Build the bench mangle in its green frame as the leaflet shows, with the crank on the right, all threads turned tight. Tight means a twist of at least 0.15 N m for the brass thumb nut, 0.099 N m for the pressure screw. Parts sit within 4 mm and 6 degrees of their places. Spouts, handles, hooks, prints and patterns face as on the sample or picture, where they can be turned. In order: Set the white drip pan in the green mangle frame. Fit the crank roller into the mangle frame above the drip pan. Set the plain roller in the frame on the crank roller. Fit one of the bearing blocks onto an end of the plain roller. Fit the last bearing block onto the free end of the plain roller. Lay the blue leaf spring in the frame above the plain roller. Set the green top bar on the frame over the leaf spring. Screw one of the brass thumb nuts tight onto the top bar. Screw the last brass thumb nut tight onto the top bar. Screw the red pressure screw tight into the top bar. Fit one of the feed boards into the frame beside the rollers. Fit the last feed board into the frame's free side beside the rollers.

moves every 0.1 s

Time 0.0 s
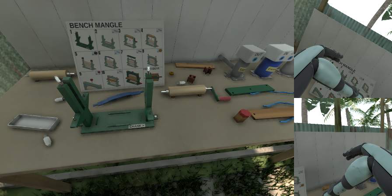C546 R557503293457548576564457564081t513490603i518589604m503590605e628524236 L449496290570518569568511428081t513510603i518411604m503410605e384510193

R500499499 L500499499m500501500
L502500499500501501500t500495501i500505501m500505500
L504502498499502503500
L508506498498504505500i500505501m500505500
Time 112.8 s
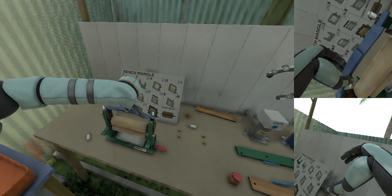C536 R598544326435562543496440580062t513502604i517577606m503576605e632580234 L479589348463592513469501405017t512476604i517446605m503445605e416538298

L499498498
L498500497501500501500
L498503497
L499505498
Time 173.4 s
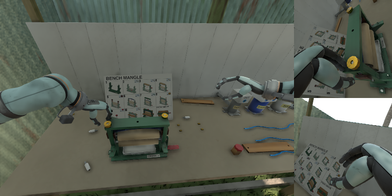C536 R574562344429568517472450582036t512515605i518564605m503564605e623589261 L458587327500600500424500435026t512480605i517440606m504442606e379554272

L527498472500499500500
L528499483499499500500i501509499
L515499503i500503499m500505498
L499499522500499499500m500501499
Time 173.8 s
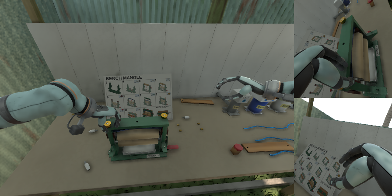C536 R574562344428568517472449581036t512515605i518564605m503564605e623589261 L467587321500600500425500433026t512480605i518442606m504441606e382554277

L482499529i500499500
L471499526500499500500t500500499
L471500512
L482500494501499500500t494493498
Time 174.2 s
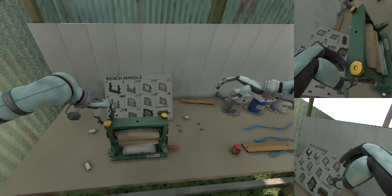C536 R574562344429568517472449581036t512515605i518564605m503564605e623589262 L459587332500600499427500432029t515483605i518441605m503442605e381555276

L501499476t499498500
L518498467500499500500
L527498474500499500500
L528499485i501508499
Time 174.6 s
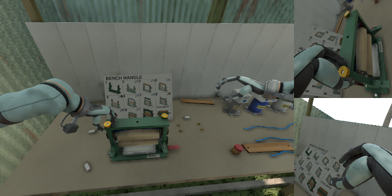C536 R574562344429568517472450582036t512515605i518564605m503564605e623589260 L463587321500600500428500431029t512480605i518439606m503437606e380553273

L514498504500499500500m501505500
L498499522i500501500m500501500
L481499529500499500500
L470500524500499500500
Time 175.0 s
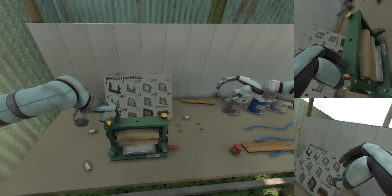C536 R574562344428568517472449581036t512515605i518564605m503564605e623589262 L466587327500600500429500430028t517482605i518442605m504442605e383554278

L471500511t492494499
L482500493500499500500t494492499
L501498477t498498499
L519498468500499500500e500498500
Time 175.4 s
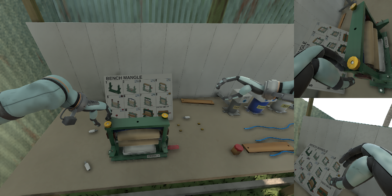C536 R574562344429568517472450582036t512515605i518564605m503564605e623589261 L458587327500600500430500428026t512480604i517440606m503441605e379553272

L529498474500499500500t501500500e510502513
L529499486500499500500i501508499e513502518
L514499505m501505499e512503515
L497499522500499500500i500501500
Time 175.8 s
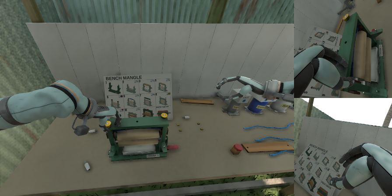C536 R574562344428568517472449581036t512515605i518564605m503564605e623589262 L467587323500600500431500427026t513480604i518442605m503441605e383554278

L480499527
L469499523500499499500
L470500510t492496500
L482500493500499500500t492491499
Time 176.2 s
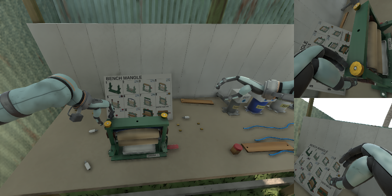C536 R574562344429568517472449581036t512515605i518564605m503564605e623589262 L458587332501600500433500426028t515482605i518442605m504442605e380555275

L502499477t498497499m500499500
L520498469500499500500t499499500
L530498475500499500500
L530499486500499500500m500504499
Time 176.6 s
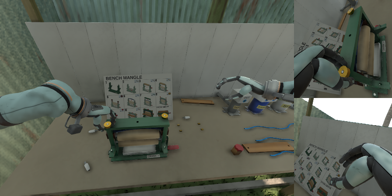C536 R574562344429568517472450582036t512515605i518564605m503564605e623589260 L464587321500600500434500425029t512480605i518440606m503437606e381553274

L514499506500499500500m500505499
L495499523m500502500
L478500527500499500500
L468499522
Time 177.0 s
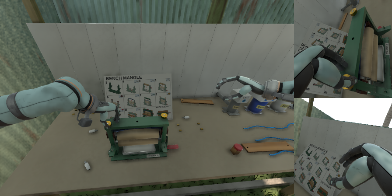C536 R574562344428568517472449581036t512515605i518564605m503564605e623589262 L464588329500600499435500424031t522485605i518442606m504442605e383554278

L470499508501499500500t492494499
L482500491500499500500t494492499
L503499477500499500500t498498499
L522498470500499500500t499500500
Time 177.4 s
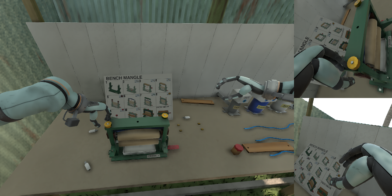C536 R574562344429568517472450582036t512515605i518564605m503564605e623589261 L458588327500600500437500423026t512480605i517441606m504442605e379553272

L531498477500499500500i501501500
L533498485i501509499m500501500
L522497490500500500500i501504499
Li500501500
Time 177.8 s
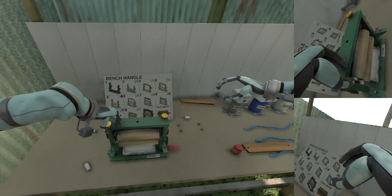C536 R574562344428568517472449581036t512515605i518564605m503564605e623589261 L468587321500600500438500422026t512480605i518442605m503441606e383552278

hold
Li500499500
hold
hold
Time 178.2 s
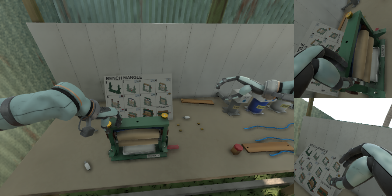C536 R574562344429568517472449582036t512515605i518564605m503564605e623589261 L469588321500600500438500422026t512480605i518442605m503441605e384552278

L496498511
L490498524
L477499525
L467500520
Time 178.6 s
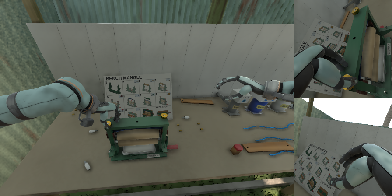C536 R574562344428568517472449581036t512515605i518564605m503564605e622589262 L464587329501600499437500422029t523483605i518441605m503441605e383553278

L468500508t492497500
L477500495t484494500
L501500480500500500500t493495499
L522498472t497498499
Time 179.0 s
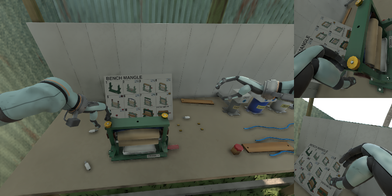C536 R574562344429568517472450582036t512515605i518564605m503564605e624589261 L458588327500600500438500421027t514480605i518441605m503441605e380552272

L532497477
L534498485i502508499
L519497502i501505499e513507516
L498498520i500501500m501502499
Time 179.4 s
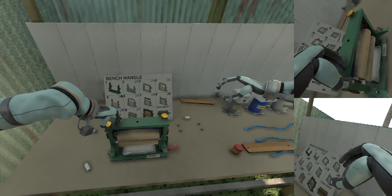C536 R574562344428568517472449581036t512515605i518564605m503564605e623589261 L467587323500600500438500421025t512479604i518442605m503441606e383553279

L477500526
L465501522
L467500509t492498500
L478500495t483494500
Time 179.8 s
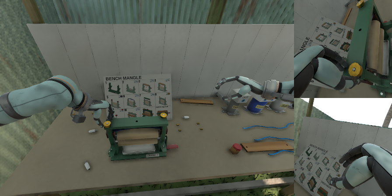C536 R574562345428568517472449581036t512515605i518564605m503564605e622590263 L457588331500600500438500421029t518483605i518441605m504442605e380554275

L502500479t493496500
L522498471t498499500
L529497479
L528497489i503508499
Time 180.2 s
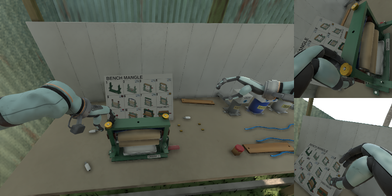C536 R574562344429568517472450582036t512515605i518564605m503564605e624589260 L463588322500600500439500421030t512480604i517437606m502438606e382552273

L510497499i501506499
L488498510i500502500
L484500510
L492500505i500499500
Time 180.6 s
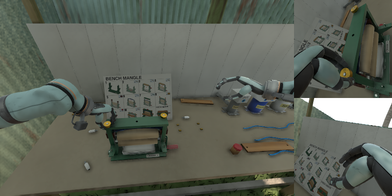C536 R574562344428568517472449581036t512515605i518564605m503564605e622590262 L462588326500600500438500422025t512480604i518442605m504442605e381553276

hold
hold
hold
L500498498
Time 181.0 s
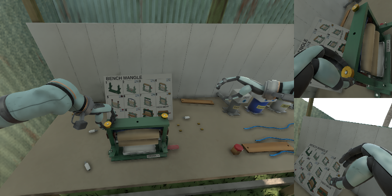C536 R574562344429568517472449582036t512515605i518564605m503564605e623590261 L462588326500600500438500422026t512480605i518441605m504442605e381553275

hold
L499498499
hold
hold
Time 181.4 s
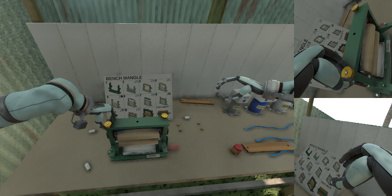C536 R574562344429568517472449582036t512515605i518564605m503564605e623589261 L462588326500600500438500422026t512480604i518441605m504442605e381553275

hold
Lt500497500i500502500m500502500
Lt500495500i500504500m500504500
L499500499t500495500m500504500
Lt501500500i500504500m500504500
Lt501492498i500504499m500502499
Lt502478492i499512496m500506497
Lt504466485i499520492m500510496
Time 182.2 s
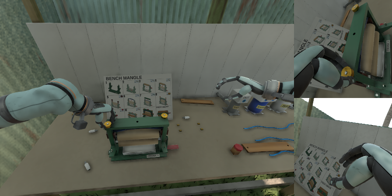C536 R574562344428568517472449582036t512515605i518564605m503564605e623590261 L462588326500600500438500422021t513478604i518445605m503445605e381553275

Lt504464482i499521491m500511495
L499499499500501500500t504465483i499522491m501512495
L499499500500507500500m501513495
L499499500500515500500
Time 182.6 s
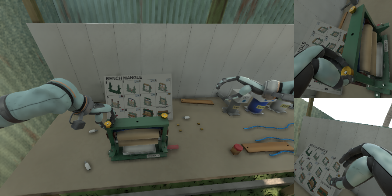C536 R574562344429568517472449581036t512515605i518564605m503564605e623590262 L462588326500600500434500425018t514476604i519446605m504445605e381554275

L500499499500518500500
L500499499500518500500
L500499499500519500500
L500498499500519499500t498466483m501510496
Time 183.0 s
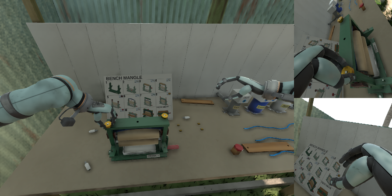C536 R574562344429568517472449582036t512515605i518564605m503564605e623589261 L462588326500600500414500449016t519475604i518446605m503447604e381556275

L500499498500519499500
L500499498500519500500t494467484
L500498498500519500500
L500498498501519500500t492469485
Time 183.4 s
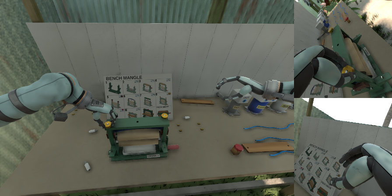C536 R574562344429568517472449582036t512515605i518564605m503564605e623589261 L462588326501600500403501475016t521474604i518445605m503447604e383559277

L500499498501519500500t491470486i499521491m501508496
L500499498500518501500t489471487
L500498498500511501500t487472487i499520492m501507497
L500498498500504500500t486473487i497519492
